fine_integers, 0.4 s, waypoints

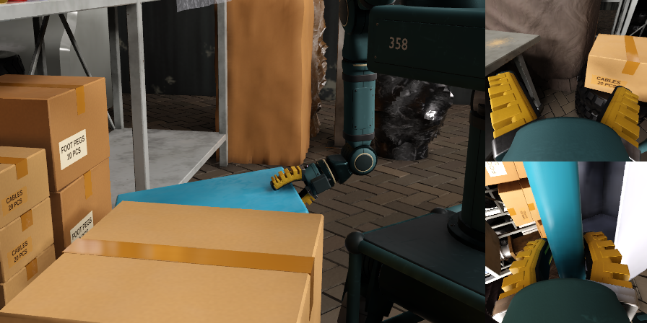R 33 -585 394, 80 -41 -43, -38 20 -90, 39. L 325 332 673, 91 -38 -16, -41 -89 -19, 87. Camera 888 541 886, -53 -80 -28, -83 55 0
3341,-58451,39422,-11780,19353,-12237,3932,32492,33187,67321,21924,-6705,19507,8697

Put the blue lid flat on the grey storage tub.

2328,-57946,35513,-12365,20306,-11233,4359,32504,33181,67361,21921,-6705,19508,8702
